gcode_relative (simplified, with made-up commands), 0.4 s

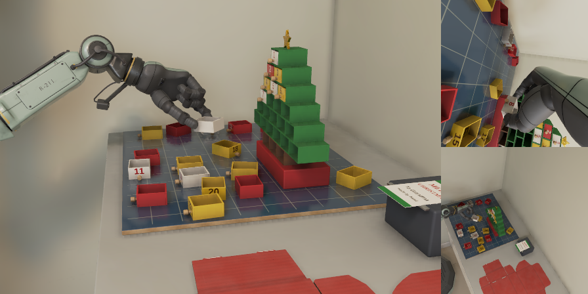R 561 43 104, 57 -60 -57, 72 69 0, 23, tips 20 27 148, 20 85 150, 8 53 77, -13 50 69. Base. Camera 380 -938 363, 22 93 -31, 97 -23 -1

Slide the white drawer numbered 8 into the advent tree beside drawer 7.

G91 G1 X12.7 Y-21.3 Z12.0 A-1.2 B-1.5 C13.5 S7.9
M100 (ring) -1.0 1.0 -1.4
